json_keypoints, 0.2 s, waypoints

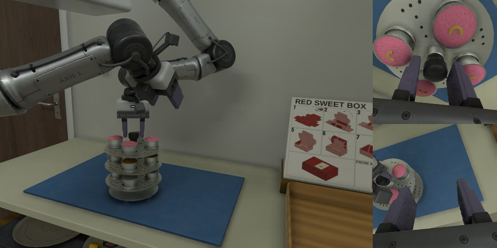R 278 73 345, -10 74 -66, 99 14 0, 58. L 96 138 213, -1 0 -100, -69 -72 0, 39. Base. Camera 676 -398 426, -56 80 -23, 81 58 4
{"right": {"points": [290.4, -15.8, 423.8, 239.3, 68.1, 344.6, 316.5, 78.8, 344.5]}, "left": {"points": [96.9, 137.2, 333.2, 75.7, 116.3, 213.3, 116.5, 158.8, 213.1]}, "base": [0.0, 0.0, 0.000]}

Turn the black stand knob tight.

{"right": {"points": [290.1, -15.7, 423.7, 239.1, 68.1, 344.5, 316.2, 78.8, 344.4]}, "left": {"points": [95.5, 137.0, 333.2, 86.7, 109.6, 213.0, 105.2, 165.5, 213.4]}, "base": [-0.1, 0.0, 0.000]}
